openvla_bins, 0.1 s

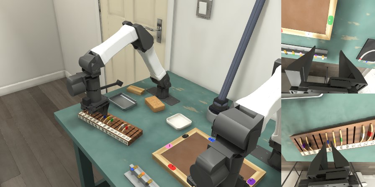R -156 82 1032, 1 86 51, 78 31 -54, 16. L 223 261 620, 0 84 54, 58 44 -68, 75. Camera 649, 0 -86 -51

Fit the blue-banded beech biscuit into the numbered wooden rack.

128 130 130 128 128 128 55 128 128 128 128 128 128 255
